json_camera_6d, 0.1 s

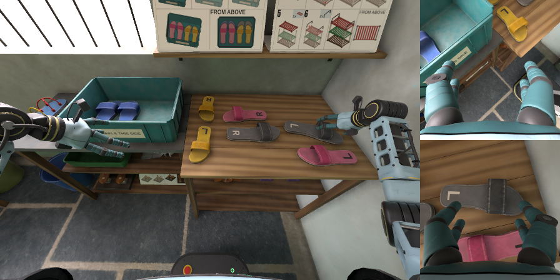R 529 -58 680, 11 10 99, 97 19 -12, 96, tips 18 -56 131, 19 56 131, -19 56 131, -19 -56 131. L -311 -6 503, 39 14 91, 73 55 -40, 112, tips 19 66 131, 19 -66 131, -19 -66 131, -19 66 131. Base. Head 0 50. Camera 597, 0 -64 -77
{"right": {"position": [0.529, -0.058, 0.680], "rotation": [0.203, -0.976, 0.076, 0.973, 0.193, -0.123], "gripper": 0.096, "thumb": [0.018, -0.056, 0.131], "index": [0.019, 0.056, 0.131], "middle": [-0.019, 0.056, 0.131], "ring": [-0.019, -0.056, 0.131]}, "left": {"position": [-0.311, -0.006, 0.503], "rotation": [0.555, -0.824, -0.118, 0.733, 0.551, -0.400], "gripper": 0.112, "thumb": [0.019, 0.066, 0.131], "index": [0.019, -0.066, 0.131], "middle": [-0.019, -0.066, 0.131], "ring": [-0.019, 0.066, 0.131]}, "base": [0.000, 0.000, 0.000], "head": [0.001, 0.874]}

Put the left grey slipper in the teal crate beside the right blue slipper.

{"right": {"position": [0.541, -0.057, 0.688], "rotation": [0.241, -0.967, 0.088, 0.958, 0.222, -0.184], "gripper": 0.096, "thumb": [0.018, -0.056, 0.131], "index": [0.019, 0.056, 0.131], "middle": [-0.019, 0.056, 0.131], "ring": [-0.019, -0.056, 0.131]}, "left": {"position": [-0.311, -0.006, 0.503], "rotation": [0.555, -0.823, -0.119, 0.732, 0.551, -0.400], "gripper": 0.112, "thumb": [0.019, 0.066, 0.131], "index": [0.019, -0.066, 0.131], "middle": [-0.019, -0.066, 0.131], "ring": [-0.019, 0.066, 0.131]}, "base": [0.000, 0.000, 0.000], "head": [0.002, 0.874]}
